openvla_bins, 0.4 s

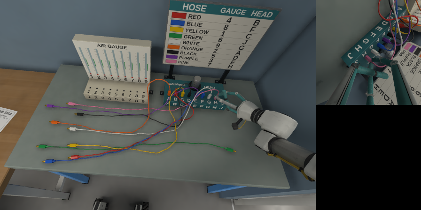R 300 -32 785, -39 -35 85, -20 -87 -45, 46, tips 0 53 154, 6 15 201, -10 16 201. Base. Camera 692, 6 -53 -84

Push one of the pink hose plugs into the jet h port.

127 122 123 128 128 128 40 128 128 128 128 128 128 128 128 128 128 128 128
